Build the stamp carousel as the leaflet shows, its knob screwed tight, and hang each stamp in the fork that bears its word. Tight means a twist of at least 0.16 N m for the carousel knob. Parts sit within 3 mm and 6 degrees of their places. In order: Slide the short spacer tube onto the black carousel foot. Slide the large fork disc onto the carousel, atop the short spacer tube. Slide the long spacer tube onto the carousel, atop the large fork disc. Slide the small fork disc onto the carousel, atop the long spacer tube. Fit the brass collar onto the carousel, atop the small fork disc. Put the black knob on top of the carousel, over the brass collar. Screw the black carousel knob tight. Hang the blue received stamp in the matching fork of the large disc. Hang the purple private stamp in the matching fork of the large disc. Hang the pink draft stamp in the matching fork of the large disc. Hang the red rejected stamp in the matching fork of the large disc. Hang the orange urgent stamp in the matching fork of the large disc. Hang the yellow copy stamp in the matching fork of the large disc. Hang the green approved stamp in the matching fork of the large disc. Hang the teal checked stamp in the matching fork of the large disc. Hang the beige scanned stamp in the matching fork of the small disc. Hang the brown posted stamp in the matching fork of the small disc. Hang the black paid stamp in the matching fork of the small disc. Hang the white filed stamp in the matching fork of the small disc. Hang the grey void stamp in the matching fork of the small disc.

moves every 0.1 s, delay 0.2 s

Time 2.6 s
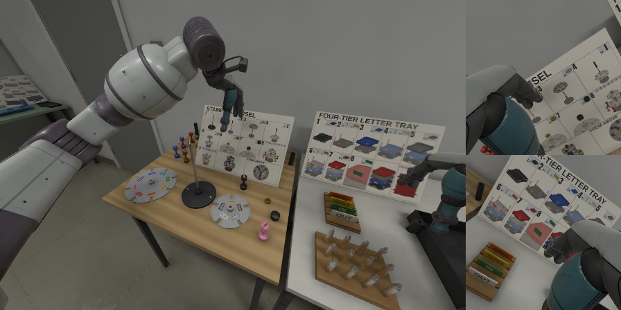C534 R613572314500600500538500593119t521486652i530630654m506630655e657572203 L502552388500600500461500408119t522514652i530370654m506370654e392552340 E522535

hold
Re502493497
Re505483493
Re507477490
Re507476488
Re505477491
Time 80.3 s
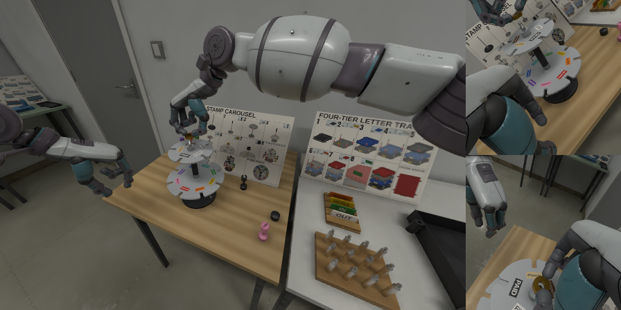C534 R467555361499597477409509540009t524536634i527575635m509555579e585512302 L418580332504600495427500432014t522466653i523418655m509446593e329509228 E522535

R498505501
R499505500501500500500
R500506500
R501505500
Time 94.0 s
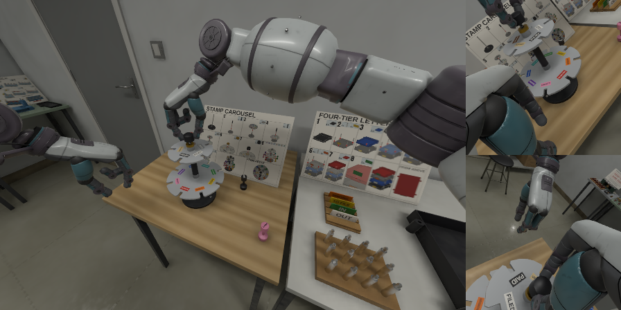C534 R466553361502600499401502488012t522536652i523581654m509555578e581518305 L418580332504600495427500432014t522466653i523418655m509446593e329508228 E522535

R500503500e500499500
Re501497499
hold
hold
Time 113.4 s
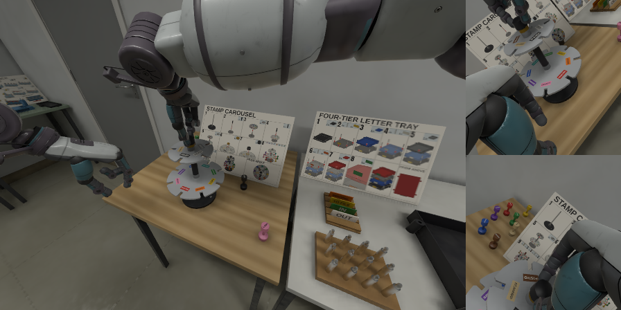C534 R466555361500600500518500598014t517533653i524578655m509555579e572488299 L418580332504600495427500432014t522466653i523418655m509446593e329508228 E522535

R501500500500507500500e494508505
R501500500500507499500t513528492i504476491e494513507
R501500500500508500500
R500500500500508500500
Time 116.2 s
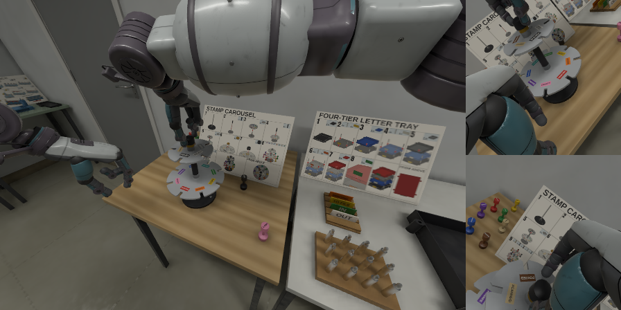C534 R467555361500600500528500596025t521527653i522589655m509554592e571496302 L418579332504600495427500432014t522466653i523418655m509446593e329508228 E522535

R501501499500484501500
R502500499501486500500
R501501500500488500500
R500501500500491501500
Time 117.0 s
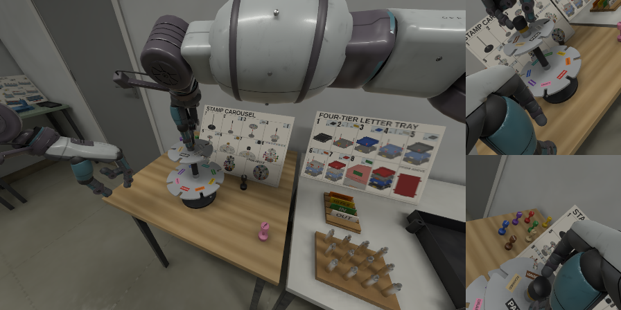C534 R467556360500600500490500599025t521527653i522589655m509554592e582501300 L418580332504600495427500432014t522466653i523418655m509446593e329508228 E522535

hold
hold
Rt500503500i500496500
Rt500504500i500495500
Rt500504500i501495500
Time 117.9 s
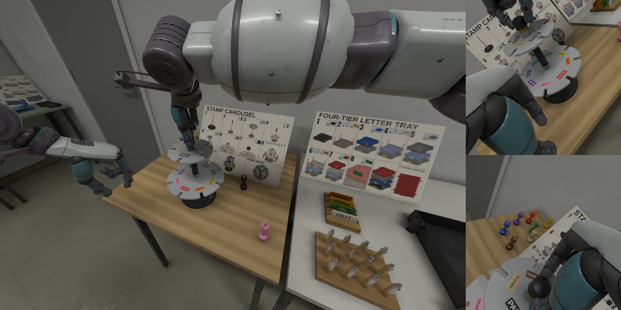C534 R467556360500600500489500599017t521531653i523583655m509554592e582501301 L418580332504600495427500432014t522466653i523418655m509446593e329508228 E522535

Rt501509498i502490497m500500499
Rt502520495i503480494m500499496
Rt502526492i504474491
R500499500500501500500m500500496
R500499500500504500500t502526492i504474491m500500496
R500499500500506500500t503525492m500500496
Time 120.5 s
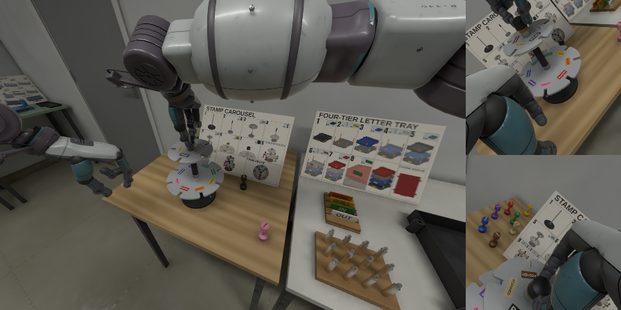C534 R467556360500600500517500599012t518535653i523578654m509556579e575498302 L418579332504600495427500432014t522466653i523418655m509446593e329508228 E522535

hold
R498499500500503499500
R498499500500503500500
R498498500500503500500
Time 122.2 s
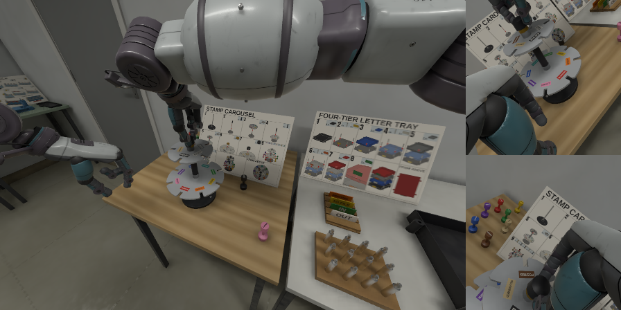C534 R468556360500600501525499597011t519536652i524578654m509556579e573496302 L418579332504600495427500432014t522466653i523418655m509446593e329508228 E522535

hold
Rt510521494i502482494
Rt504508498i501493498
Rt500499500i501500500
Ri500501500
Rt501500500
Rt501500500i500501500
Rt501498500i500502500
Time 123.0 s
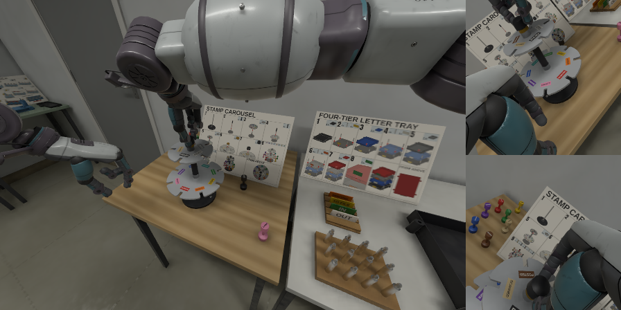C534 R468556360500600501525499597014t519534653i524580654m509556579e573496302 L418580332504600495427500432014t522466653i523418655m509446593e329508228 E522535

Rt502494500i499507500m500499503
Rt503493500i499507500m500498508
Rt502496500i499505500m500498509
Rm499500509
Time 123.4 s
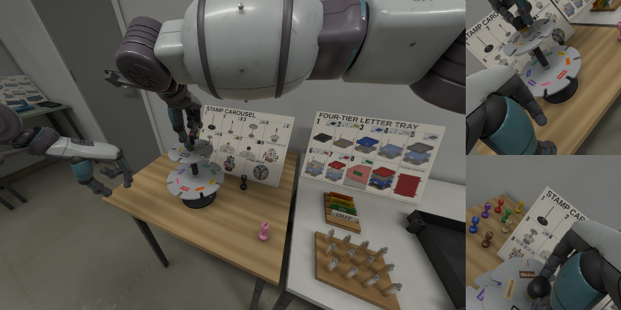C534 R468556360500600501525499597018t519531653i523583654m509556580e573496302 L418580332504600495427500432014t522466653i523418655m509446593e329508228 E522535

hold
Rt500501501m500500503
Rm500500502
hold
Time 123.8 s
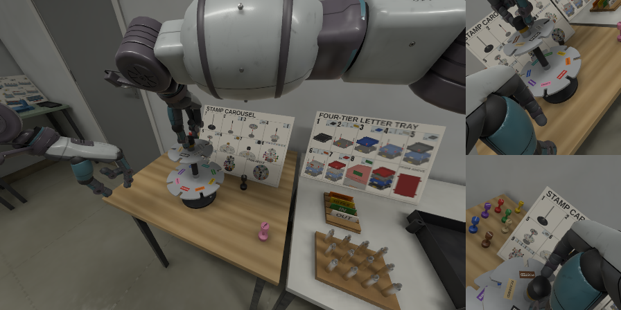C534 R468556360500600501525499597024t521527653i523588655m508554591e573496302 L418580332504600495427500432014t522466653i523418655m509446593e329508228 E522535

L500500501t500501500i500499500
R500496500 L500501508t500504500i500496500
R501491500 L500502517499501499500
R509486500500499500500 L500504529498501498500
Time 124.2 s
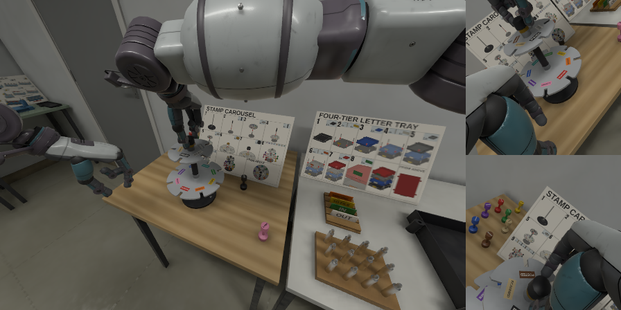C534 R468556360500600501525499597023t521528654i523588655m508554592e573496302 L418580333504600495427500432015t521467653i523417655m509446593e329508228 E522535

R520484499500497500500 L501506540498501498500
R536490496500493500500e539499486 L502507547497501498500
R549498494499490500500e553505481 L502507550497501498500
R555503493499489500500e560511477 L502507551497502498500
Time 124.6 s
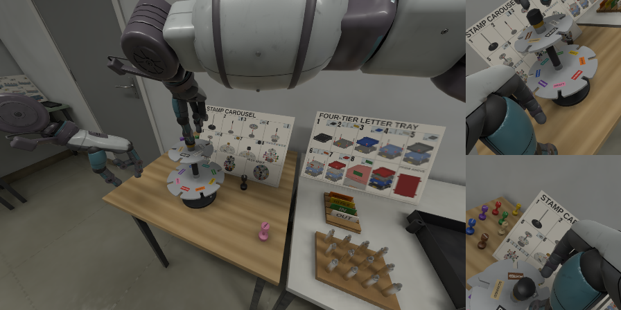C534 R474550360500600501521499598023t521528654i523588655m508554592e578494300 L419582346507599492426500433019t521470653i523414655m509446593e328513241 E522535

R555504491499488501500e561514473 L501507551498502498500
R553506490499488501500e558515470 L500508552498501497500
R552506488500489500500 L500507552498501497500
R551505486500489500500 L501507551497501498500
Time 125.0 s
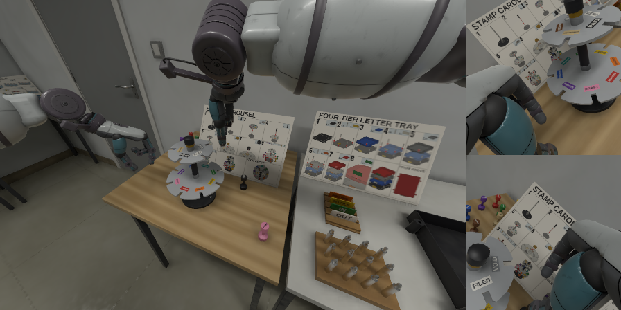C534 R497551356500600501504499600023t521528654i523588655m508554592e602498290 L419585369511599487424500435020t521470653i523414655m509446593e330523263 E522535

R551504483499488500500e550517461 L501508551497501498500
R551504480499488500500e549516456 L501508552498502498500
R549504477499488500500e544516455 L501507552498502498500
R547503474499488500500e542517452 L501507552498501498500
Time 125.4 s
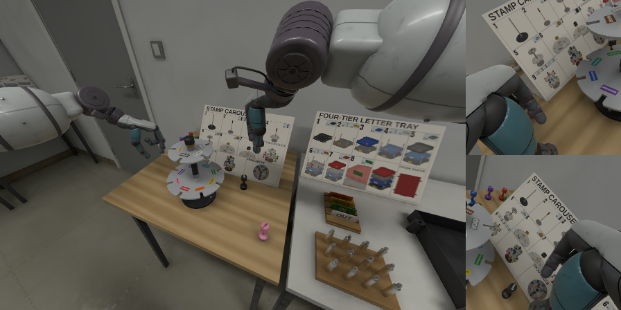C534 R519553350500600501486499599023t521528654i523588655m508554592e625505274 L420588391515597482423500437020t521470653i523414655m509446593e336535284 E522535

R546502473499488500500e539518450 L501507551498501499500
R547503473499489500500e534517449 L501507551497501499500
R548502475498489500500e531517448 L501507550498501499500
R549503477498488500500e526517448 L501506543498501499500e537510538
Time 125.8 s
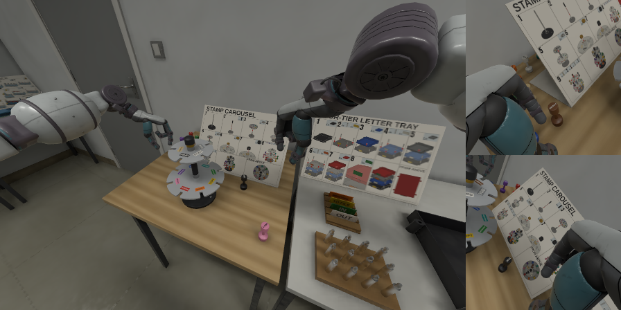C534 R540555338500600502469499595023t521528654i523588655m508554592e644513254 L421591413519595477421500439020t521470653i523414655m509446593e349547304 E522535

R549503477499488500500e523517448 L500505535499501499500e533504533
R549502478499489500500e519515449 L500502525500501500500
R547503478499490501500e515514453 L500501516
R541503481499491500500 L499500508
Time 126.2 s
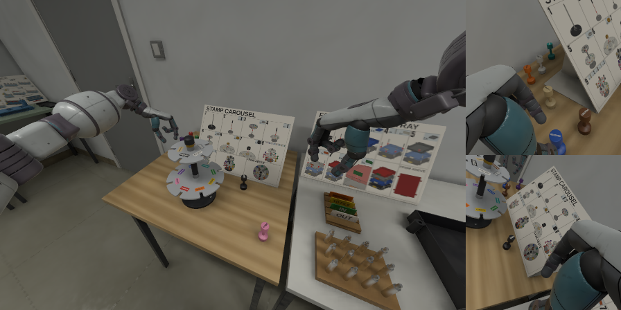C534 R561556328501600501453499588023t521528654i523588655m508554592e656520230 L421594430521594472420500440020t521470653i523414655m509446593e365552321 E522535

R533502485499492500500 L499500503
R523502490498494500500 L499500501500500500500
R515501494499497500500
R507500497
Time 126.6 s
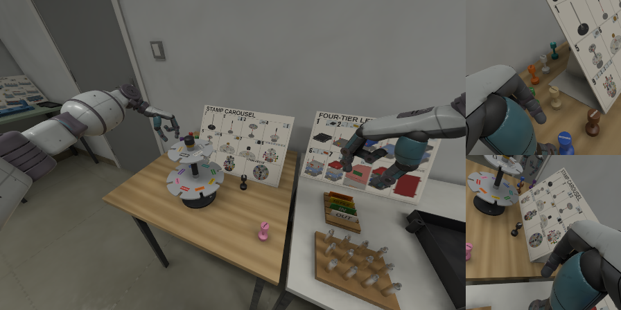C534 R578557321500600501441499581023t521528654i523588655m508554592e661526212 L421594434520594473420500440020t521470653i523414655m509446593e370553326 E522535

hold
hold
hold
L502504497
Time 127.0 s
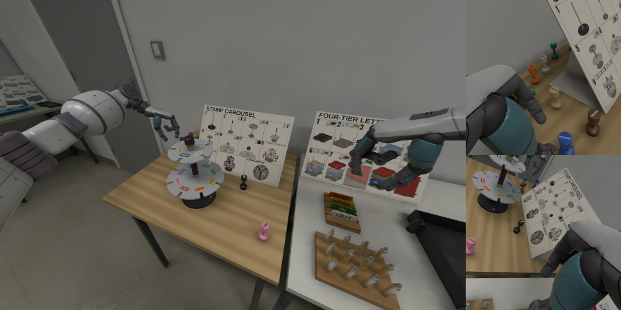C534 R580557319500600500440500580023t521528654i523588655m508554592e662527209 L421594434521594472420500440020t521470653i523414655m509446593e370553326 E522535

L505509493
L507513490
L507516489
L506517491
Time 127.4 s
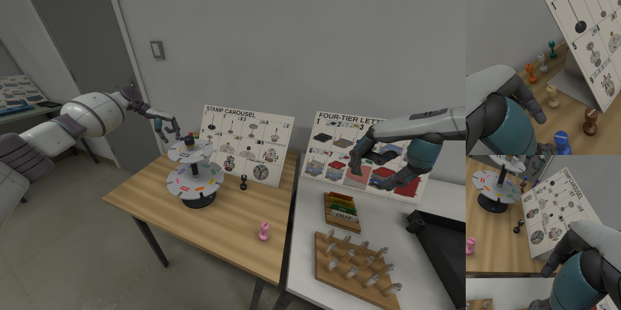C534 R580557319500600500440500580023t521528654i523588655m508554592e661527209 L423596432520594472420500440020t521470653i523414655m509446593e369553324 E522535

L505516493t500498500i500503500
L504511496t500494500i500506500
L502507498t500491500i500506500
Lt500496500i501506500
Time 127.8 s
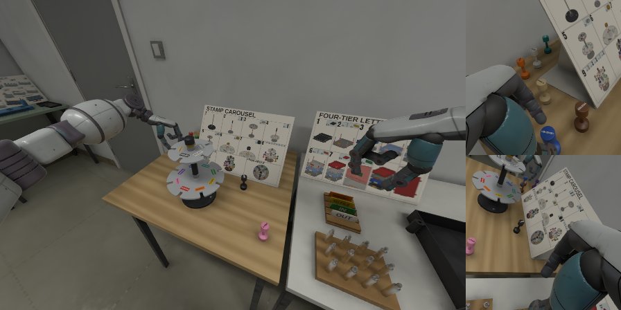C534 R580557319500600500440500580023t521528654i523588655m508554592e662527209 L425603428520594472420500440018t521469653i523416655m509446593e366556321 E522535

Lt500497500i501506500
Lt499500500
Lt501491498i501509497m500500498
Lt502481494i503518493m500500496
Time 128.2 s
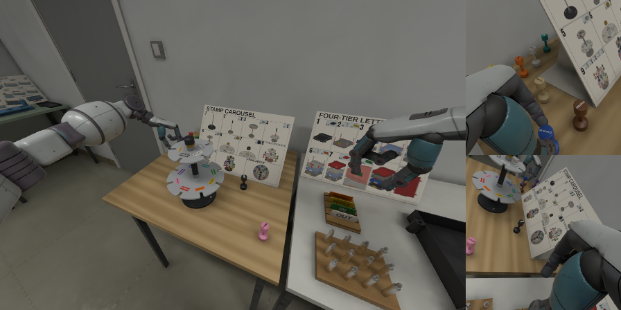C534 R580557319500600500440500580023t521528654i523588655m508554592e662527209 L425604428521594472420500440009t521464653i524422656m509446593e365556321 E522535

Lt503475491i504522491
Lt503474491i504523491m500500496
L500495498i504524491m500500496
L500490496m500500496
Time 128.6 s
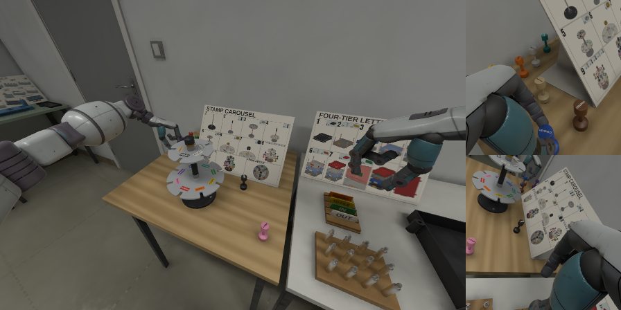C534 R580557319500600500440500580023t521528654i523588655m508554592e662527209 L425605428521594472420500440006t521461652i524424654m509446589e365556321 E522535

L500484487m500500496
L500482476500499500500
L501483464m500500496
L506486456e469483468
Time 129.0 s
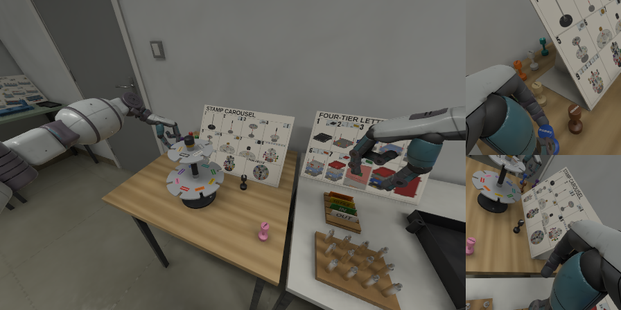C534 R580557319500600500440500580023t521528654i523588655m508554592e661527208 L426600424520594473420500440006t521461653i525424655m509446584e363555318 E522535

L516487457e475484473
L526489461t504476492m500499498e482488479
L536491468e491493489
L541492475
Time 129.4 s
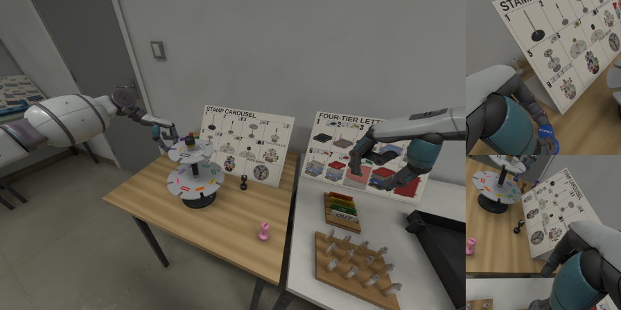C534 R580557319500600500440500580023t521528654i523588655m508554592e662527209 L430593406520594474420500440006t521461653i525424655m509446580e351548306 E522535

L542494482
L539495486
L531496487
L521498487
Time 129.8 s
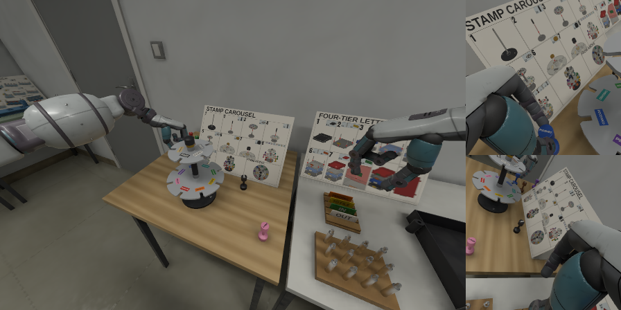C534 R580557319500600500440500580023t521528654i523588655m508554592e662527209 L448590396520594473420500440006t522461653i525424655m509445579e349547304 E522535

L512499490
L505500494
L502500497
hold
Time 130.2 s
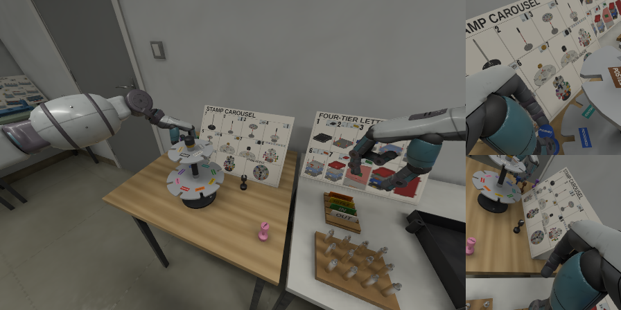C534 R580557319500600500440500580023t521528654i523588655m508554592e662527209 L456589391521594473420500440006t522461653i525424655m509445579e350548305 E522535

hold
Lt505475491m500499499
hold
L501501496
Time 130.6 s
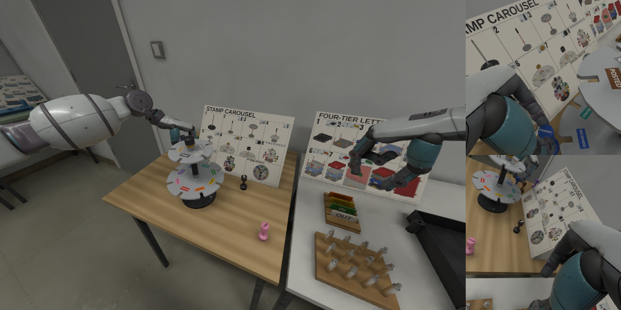C534 R580557319500600500440500580023t521528654i523588655m508554592e661527209 L456589391521594473420500440006t522461653i525424655m509445579e350548305 E522535

L502502493
L503502490
L504502489
L504502489500500501500
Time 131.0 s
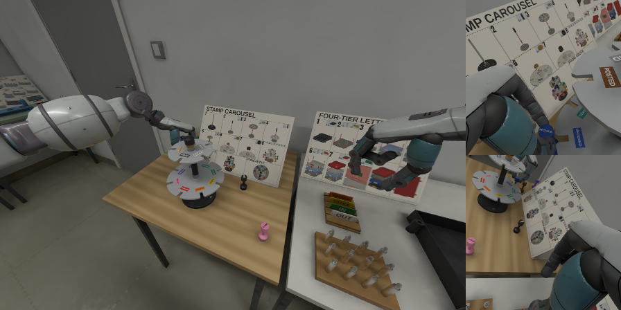C534 R580557319500600500440500580023t521528654i523588655m508554592e662527209 L457590389521594473420500440007t523461652i525424655m509444578e349548304 E522535

L504501489
L503501491
L503501493
L501502496
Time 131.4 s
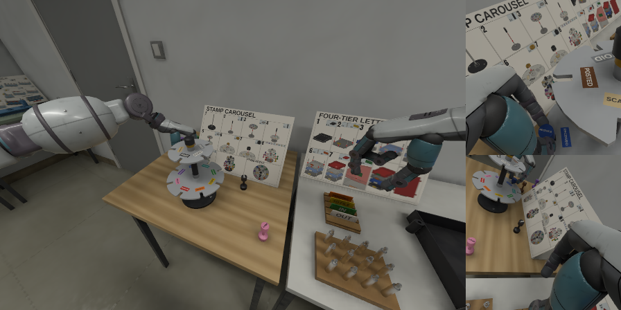C534 R580557319500600500440500580023t521528654i523588655m508554592e662527209 L458591384520594473420500440007t523461652i525424655m509444578e347547302 E522535

L500503499t503481494i502518494
Lt501494498i500506498
Lt500501500i501500500
Li501500500
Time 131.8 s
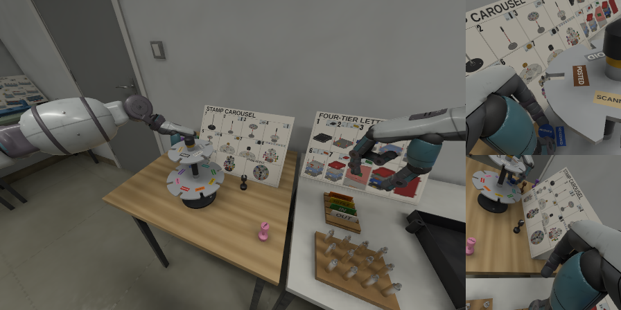C534 R580557319500600500440500580023t521528654i523588655m508554592e662527209 L459592382520594473420500440007t523461653i524423655m509444578e347546301 E522535

Li501500500
Lt500501500i499499500
Lt500502500i499497500
Lt500504500i499497500
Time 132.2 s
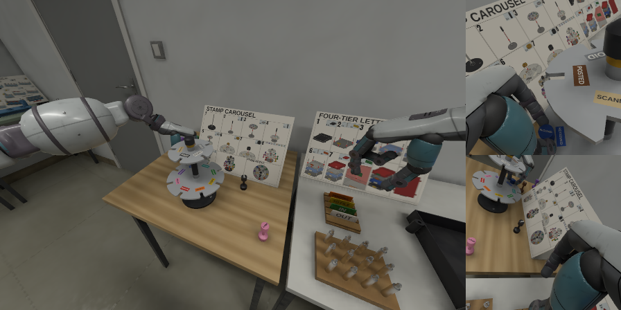C534 R580557319500600500440500580023t521528654i523588655m508554592e662527209 L459592382520594473420500440010t522463653i525422655m509444578e347547301 E522535

hold
Lt500501500i500498500m500501506
Lt499500500i499499499m500503509
Li499499500m500501510
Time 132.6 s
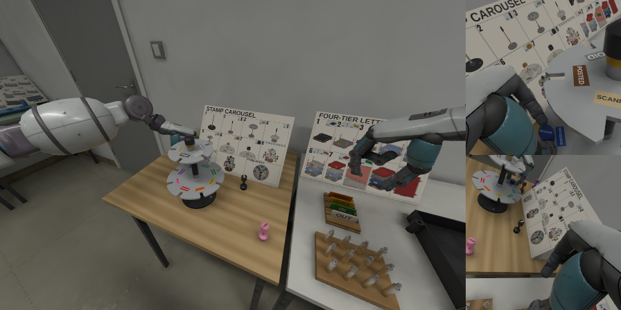C534 R580557319500600500440500580023t521528654i523588655m508554592e662527209 L459591382520594473420500440015t522467653i524418655m509444578e347547301 E522535

Lt499501500i499499500m499500508
Lm500500503
Lm500500503
Lt500502501i499498500
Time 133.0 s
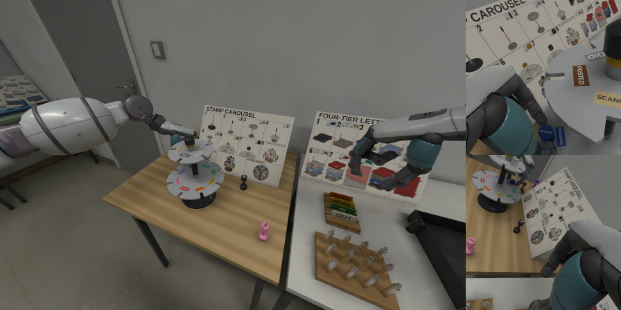C534 R580557319500600500440500580023t521528654i523588655m508554592e662527209 L459591382520594473420500440015t521467653i523417655m509446590e347547301 E522535

L499496501t500503501
L498492503t500502500i500498500
L493488511500497500500i500499500
L487487519500494500500
L481493530500490500500
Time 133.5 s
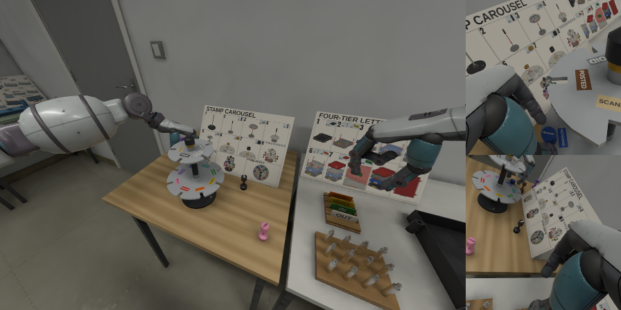C534 R580557319500600500440500580023t521528654i523588655m508554592e662527209 L458589384520594473420500439019t521470653i523415655m509446592e347546302 E522535

L476500538500486500500e501497502
L475504541500484500500
L475505542501483500500
L476507541501483500500
